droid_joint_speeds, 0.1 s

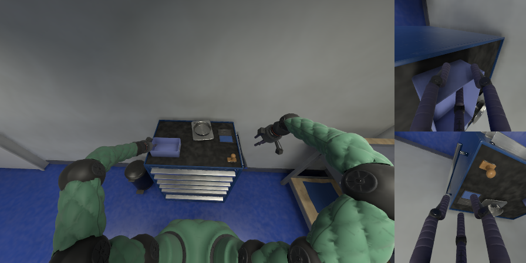R joints 15 2 23 90 -9 45 -65, 546 -336 221, 32 13 -94, -76 63 -18, 43. L joints 23 -2 65 71 -121 -2 32, 616 356 56, 67 0 -74, 64 50 58, 43. Torso joints 318. Camera 54 3 828, 67 3 -74, 4 -100 0

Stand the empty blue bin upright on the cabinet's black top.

[0.00, 0.00, 0.00, 0.00, 0.00, 0.00, 0.00, 0.58, -0.02, -0.05, -0.19, 0.25, -0.01, 0.02, 0.02, 0.58, 0.000]
